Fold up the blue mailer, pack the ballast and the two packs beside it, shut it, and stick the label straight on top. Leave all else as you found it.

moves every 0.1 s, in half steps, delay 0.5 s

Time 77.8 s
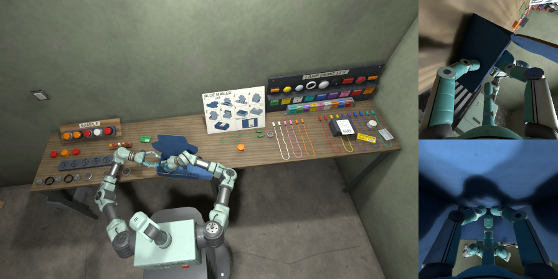C557 R387844422426566514456468416011t500487647i511507647m488508647e493821386 L378830422593536490527453584046t500532647i528490646m472484647e309818360

R495514494t500496502m474513509 L524514491i487498501
R498512494t500496502m473513509 L521516491i488498501
R498512494m472512509 L521520491i491499502
Rm472512508 L521524491i493497503
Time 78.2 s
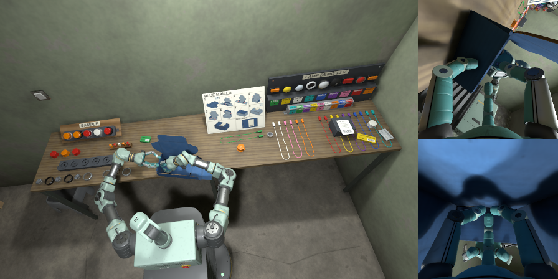C557 R385844421426566513456467416006t500486647i511506647m495505644e491822386 L378829421593535490526452584049t500532647i533490645m472484647e309819359

Ri508498502m471511508 L521526491i496494503
L522528490i500491504
Ri509497502m470511508 L522532490i503489505
Rt500494503m469511507 L522538490i505486506m503498500
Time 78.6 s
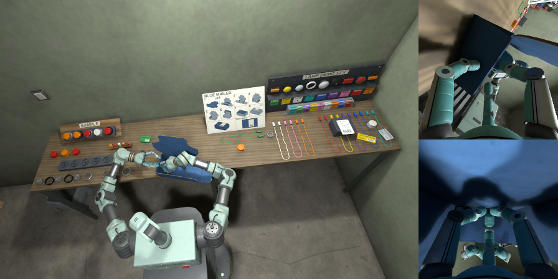C557 R385844421426566513456468416006t500488646i510507647m494506645e492822386 L378831422594534490526452584045t500532647i526491644m472484647e309820359

Rm468511507 L524538491t500498500i508484507
Ri510497502 L524536491i510482507m505497499
Rm468512507 Lt500495499i511481506
Rm467513506 Lt500494499i511481506m506496499
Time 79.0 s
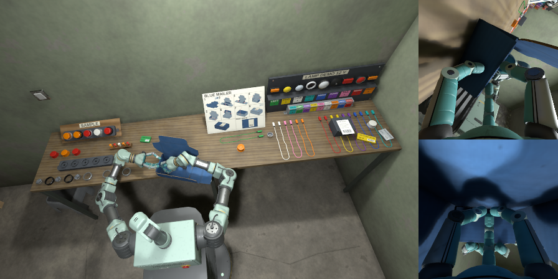C557 R386844420426566514456468416006t500488646i509507646m493506646e492822386 L378833422594532490526451583042t500533647i519495643m470486647e309821359

Lt500493499i511483505m507496499
Rm466513507 Lt500493499i510485505m507495499
Ri510498503m466514507 Lt500492499m508495499
Lm508494499
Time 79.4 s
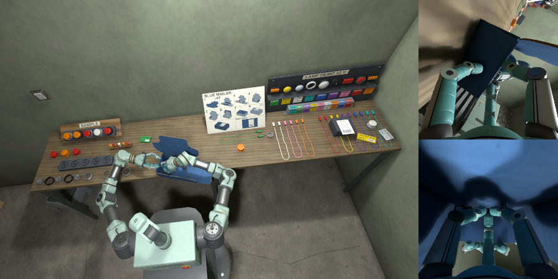C557 R386844420426566514456468416006t500488647i510506646m492505646e492822386 L378834421595531490525450583047t500536647i522489644m468487647e310822359

Rt500493503i511498503 Lt500491499i501495502m509494499
Rm466515507 L522538492t500491499i498497501m509493499
L522542492t500491499i496501501m510493499
Rm465515507 L522544492t500490499i495503500
